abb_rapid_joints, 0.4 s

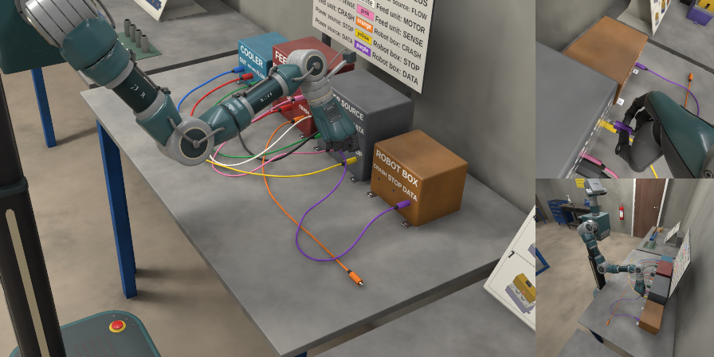R joints 30 12 -11 79 -6 -93 99, 636 -238 101, 30 28 -91, 7 -96 -27, 2, tips 17 35 105, 20 58 108, 7 46 62, -11 44 55, -22 42 50. Torso joints 809. Base. Camera -196 -1412 989, 39 73 -57, 88 -48 0
MoveAbsJ [30.2,12.2,-11.4,79.0,-6.4,-92.6,99.4], vmax, fine, tool0;
g_MoveTo 1.5;
Set_thumb [17.3,35.1,105.4];
Set_index [19.6,57.6,108.1];
Set_middle [6.7,45.6,62.3];
Set_ring [-10.6,43.7,55.2];
Set_little [-22.1,42.2,50.3];
Set_torso [808.5];
Set_base [0.0,0.0,0.0];

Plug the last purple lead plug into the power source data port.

MoveAbsJ [30.7,12.1,-11.5,78.4,-6.5,-92.4,99.3], vmax, fine, tool0;
g_MoveTo 0.0;
Set_thumb [20.3,46.1,100.5];
Set_index [20.7,46.5,101.9];
Set_middle [6.7,45.6,62.4];
Set_ring [-10.8,43.8,55.0];
Set_little [-21.7,42.2,50.4];
